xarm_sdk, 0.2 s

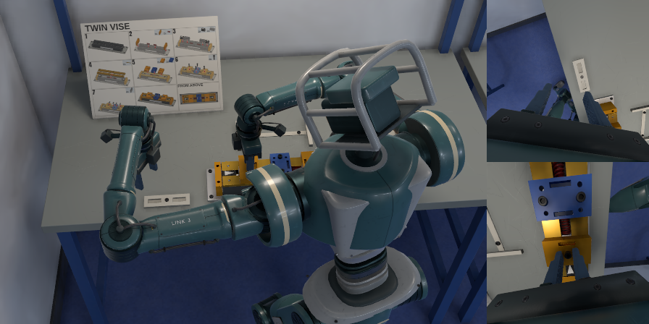R 359 123 92, -1 0 -100, -98 21 1, 19. L 363 414 175, 0 0 -100, 66 -75 1, 61. Base. Camera -687 597 1409, 60 -26 -75, -41 -91 -1
right.set_servo_cartesian([359.3, 122.7, 91.5, 179.3, 0.0, -102.4])
right.set_gripper_position(145)
left.set_servo_cartesian([362.9, 414.0, 175.4, 179.6, 0.0, 41.0])
left.set_gripper_position(471)
base.move(0.0, 0.0, 0.0)

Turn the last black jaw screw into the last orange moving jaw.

right.set_servo_cartesian([359.4, 122.4, 91.8, 179.4, 0.0, -101.4])
left.set_servo_cartesian([363.0, 413.9, 175.8, 179.6, 0.0, 41.0])
base.move(0.1, 0.0, 0.0)
